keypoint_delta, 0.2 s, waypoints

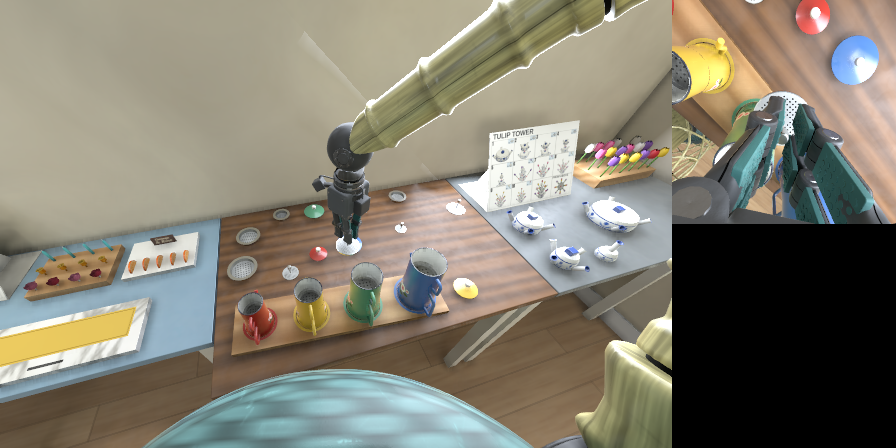R 26 462 430, 0 100 1, 68 -1 73, 11. Base. Camera 1489, 0 71 70, 100 0 0

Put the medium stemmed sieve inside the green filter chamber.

R523501459504500501497500495 B500500500
